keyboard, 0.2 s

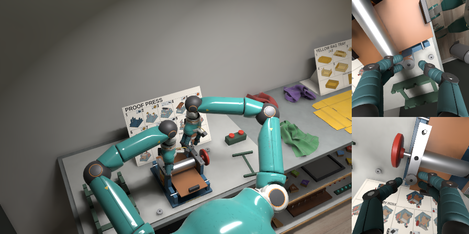R 70 1013 1053, 0 100 0, -72 0 -69, 32, tips 0 -25 145, 12 24 146, -12 24 146. L -32 1016 897, 0 100 0, -1 0 -100, 32, tips 0 26 145, 12 -23 146, -12 -24 146. Base. Camera 1177, 0 63 78, 100 0 0

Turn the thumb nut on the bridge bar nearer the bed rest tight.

R> a1 q23 l1 z2 L> q24 z3 middle 0 0 1
